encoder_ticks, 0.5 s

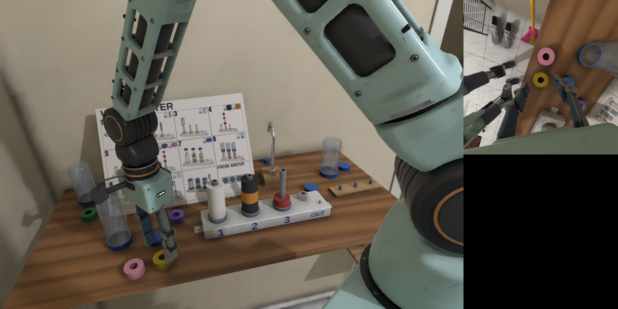R joints -30 35 -12 112 11 35 -85, 458 159 918, 0 0 -100, 99 10 0, 62. Torso joints 414. Base. Camera 0 336 1367, 67 -58 -47, -68 -74 -5
1707,2442,1915,3317,2176,2444,1082,62,414,0,0,2048

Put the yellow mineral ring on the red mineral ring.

1714,2490,1925,3316,2194,2397,1067,62,414,0,0,2048
